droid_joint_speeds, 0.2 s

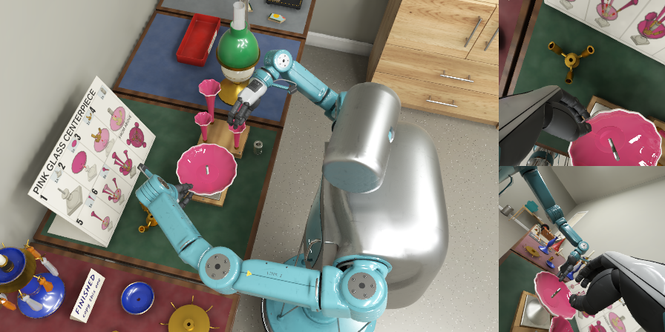R joints -2 35 37 125 103 -79 -45, 380 -298 209, 34 47 -81, 44 68 58, 24, tips 16 29 123, 23 68 125, 6 68 125. L joints 83 -3 -82 47 99 -80 107, 505 -113 106, -46 -77 -44, -19 -40 90, 5, tips 15 -40 124, 24 -60 125, 6 -60 125. Torso joints 288. Base. Camera 307 537 1308, 2 -53 -85, -100 -9 4

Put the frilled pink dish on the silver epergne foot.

[0.90, 0.55, -1.38, -0.08, -0.70, 0.27, 0.66, 0.74, 0.000, -0.004, 0.001, 0.002, -0.002, 0.003, 0.000, -0.001, 0.003, 0.10, 0.45, 0.09, 0.55, -0.07, 0.00, -0.07, 0.60, 0.000, 0.110, 0.004, 0.000, -0.060, 0.000, 0.000, -0.065, 0.005, 0.000, 0.000, 0.000, 0.00]
